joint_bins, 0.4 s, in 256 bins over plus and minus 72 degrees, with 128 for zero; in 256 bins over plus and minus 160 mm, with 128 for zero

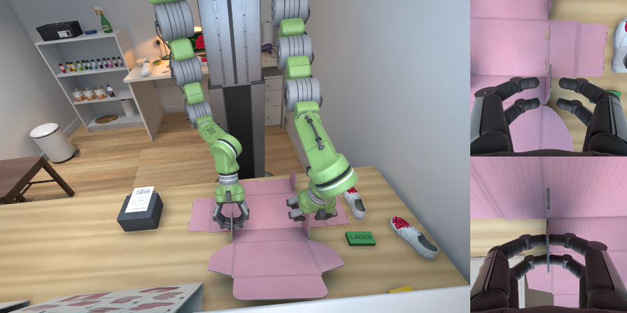R joints -20 6 7 89 15 -90 -40, 577 -69 53, 48 -3 -87, 6 100 0, 0, tips 19 -8 129, 18 6 129, -18 6 131, -18 -8 131. L joints -4 48 2 40 53 -138 -37, 588 163 102, -31 1 -95, 5 100 0, 27, tips 18 22 131, 18 -21 130, -18 -21 131, -18 21 131. Torso joints 723. Base. Camera 983 -28 683, -77 -1 -64, 6 99 -9

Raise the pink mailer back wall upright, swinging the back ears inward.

123 116 124 137 104 156 129 0 128 128 128 128 128 128 128 128 128 128 128 128 128 127 121 127 117 144 117 52 128 128 128 128 128 128 128 128 128 128 128 128 128 128 128 128
